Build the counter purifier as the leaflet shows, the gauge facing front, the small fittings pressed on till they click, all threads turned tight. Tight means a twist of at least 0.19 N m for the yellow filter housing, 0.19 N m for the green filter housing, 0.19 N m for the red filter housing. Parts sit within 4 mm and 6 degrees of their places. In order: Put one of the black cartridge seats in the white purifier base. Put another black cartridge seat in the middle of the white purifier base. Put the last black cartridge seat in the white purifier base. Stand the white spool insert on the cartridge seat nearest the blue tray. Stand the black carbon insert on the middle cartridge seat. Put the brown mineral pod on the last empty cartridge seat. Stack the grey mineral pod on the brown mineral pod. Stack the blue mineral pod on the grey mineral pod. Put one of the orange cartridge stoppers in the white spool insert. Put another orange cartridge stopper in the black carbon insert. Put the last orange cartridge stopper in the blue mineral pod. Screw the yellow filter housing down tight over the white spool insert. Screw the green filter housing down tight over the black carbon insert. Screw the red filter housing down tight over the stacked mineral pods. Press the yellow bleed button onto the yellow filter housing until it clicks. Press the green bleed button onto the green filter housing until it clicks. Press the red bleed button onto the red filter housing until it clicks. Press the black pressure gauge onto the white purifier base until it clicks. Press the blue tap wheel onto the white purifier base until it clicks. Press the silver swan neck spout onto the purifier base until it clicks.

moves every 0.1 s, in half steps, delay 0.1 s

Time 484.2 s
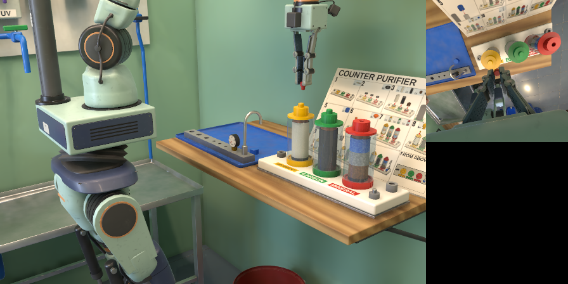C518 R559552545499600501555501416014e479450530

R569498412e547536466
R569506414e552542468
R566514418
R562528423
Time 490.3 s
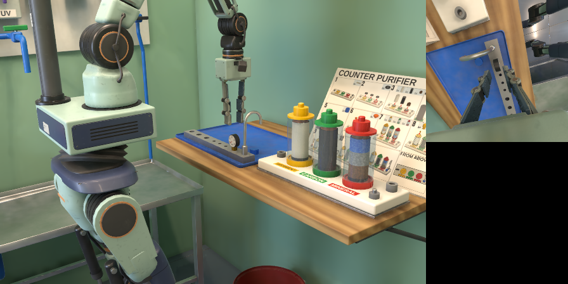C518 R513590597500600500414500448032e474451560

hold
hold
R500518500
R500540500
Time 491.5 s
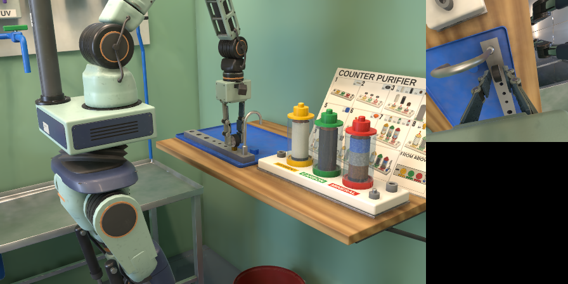C518 R513606597500600500415500448032e483460567

hold
R500500500
hold
hold
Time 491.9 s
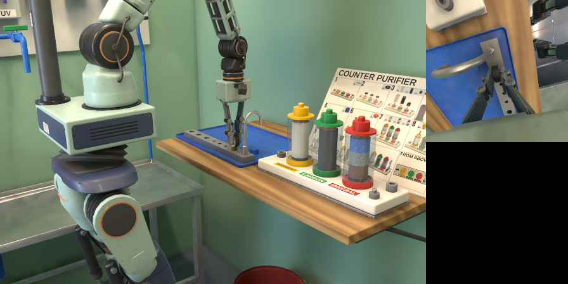C518 R513606596500600500415500448015e483460567

hold
hold
hold
R500486500
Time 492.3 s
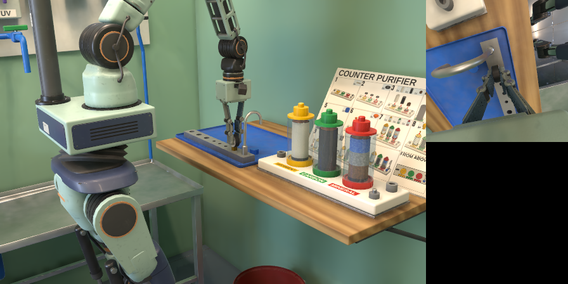C518 R513606597500600500415500448015e483460567

R500472500
R496456496
R491446489
R480436472
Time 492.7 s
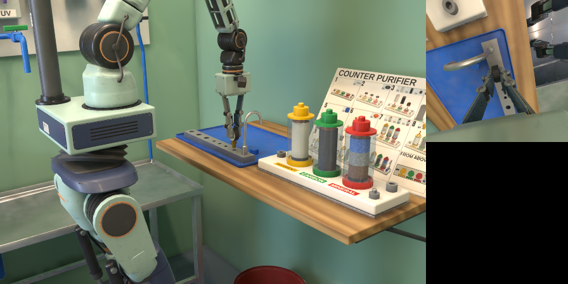C518 R513599596500600500415500448015e480456565

R464434453
R459440433500498500500
R464454423
R488470427498498502500
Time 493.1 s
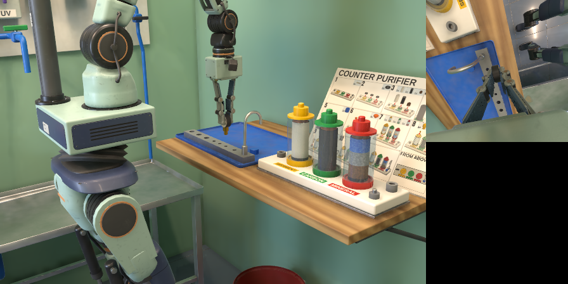C518 R505586584501600501415501447015e467446554

R515480437
R553488456498498502500
R582490475
R597496488
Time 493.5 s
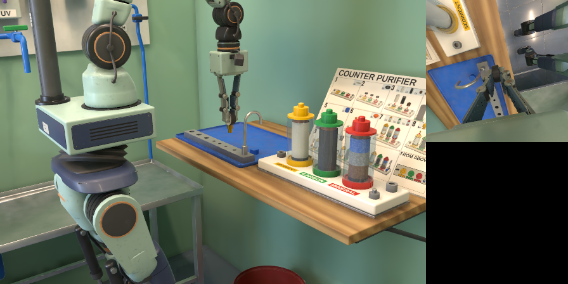C518 R511582573500600500416500446015e463443546

R604502496500498498500e564528501
R602512500e570536502
R598522498500498498500
R588534493
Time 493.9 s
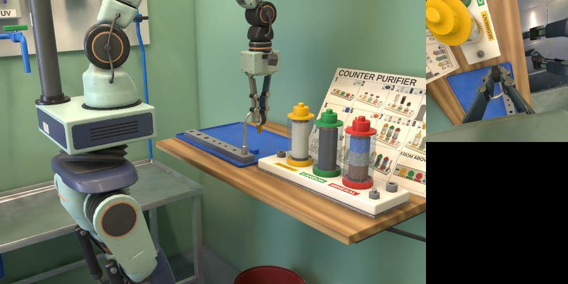C518 R533583572499600500416499445015e477449547

R571542486500498498500
R545542486
R519534492
R504518498
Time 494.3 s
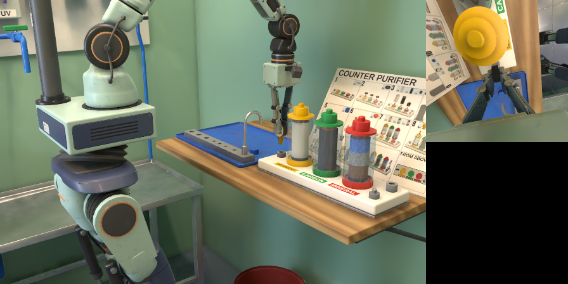C518 R547591569499600500417499444015e490458548

hold
hold
hold
R498512502
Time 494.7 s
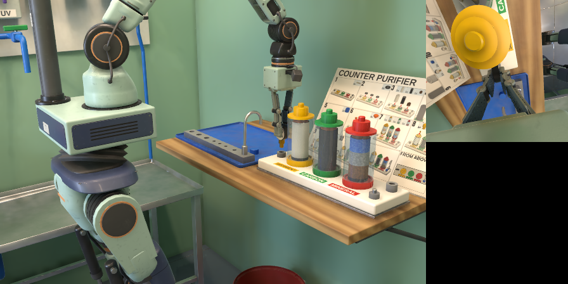C518 R547593569500600500417500444015e491459548

R498524502
R500528502
R500526500
R500526500
